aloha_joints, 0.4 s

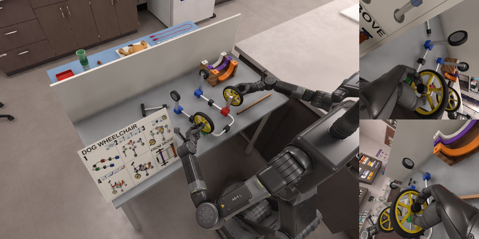R joints 40 41 -50 77 132 -42 23, 525 -104 161, -21 98 -1, 91 19 -37, 36, tips 15 21 125, 24 72 126, 6 72 125, -10 41 66, -21 39 59. L joints 8 57 -17 103 101 -44 84, 455 227 161, 20 -98 0, -58 -11 80, 36, tips 15 -21 124, 24 -72 125, 7 -72 126, -10 -40 66, -22 -39 59. Torso joints 390. Base. Camera -42 749 1179, 47 -36 -81, -57 -82 3
[0.142, 0.996, -0.302, 1.806, 1.768, -0.769, 1.464, 0.37, 0.015, -0.021, 0.124, 0.024, -0.072, 0.125, 0.007, -0.072, 0.126, -0.010, -0.040, 0.066, -0.022, -0.039, 0.059, 0.692, 0.710, -0.867, 1.337, 2.303, -0.741, 0.396, 0.38, 0.015, 0.021, 0.125, 0.024, 0.072, 0.126, 0.006, 0.072, 0.125, -0.010, 0.041, 0.066, -0.021, 0.039, 0.059, 0.390, 0.000, 0.000, 0.000]

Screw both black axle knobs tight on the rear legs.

[0.542, 0.950, -0.542, 1.528, 1.948, -1.357, 2.070, 0.38, 0.014, -0.021, 0.124, 0.024, -0.072, 0.125, 0.007, -0.072, 0.126, -0.010, -0.040, 0.065, -0.021, -0.040, 0.059, 0.521, 0.451, -0.481, 1.103, 2.434, -1.006, -0.456, 0.38, 0.015, 0.021, 0.125, 0.024, 0.072, 0.126, 0.006, 0.072, 0.125, -0.010, 0.041, 0.066, -0.021, 0.039, 0.059, 0.390, 0.000, 0.000, 0.000]
